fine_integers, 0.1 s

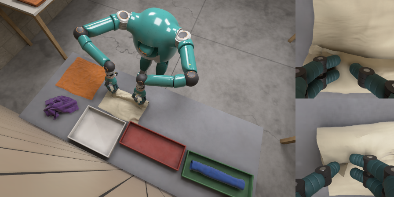R 527 -136 55, 26 0 -97, 0 100 0, 13, tips 0 -16 146, 12 15 147, -12 15 147. L 528 93 55, 26 -1 -97, -2 -100 1, 13, tips 0 15 145, 12 -14 147, -12 -15 147. Base. Camera 929 320 1116, -39 -15 -91, -40 91 2
52670,-13569,5520,-4,28783,46,1322,0,-1561,14553,1151,1474,14666,-1152,1468,14688,52787,9302,5523,31067,-256,4077,1275,0,1546,14539,1151,-1407,14677,-1152,-1471,14673,0,0,0

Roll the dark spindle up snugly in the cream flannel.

52748,-13586,5186,-2,28790,49,1312,0,-1597,14546,1152,1525,14685,-1152,1478,14671,52848,9264,5236,31066,-262,4070,1314,0,1574,14549,1151,-1443,14689,-1151,-1539,14721,13,4,-1
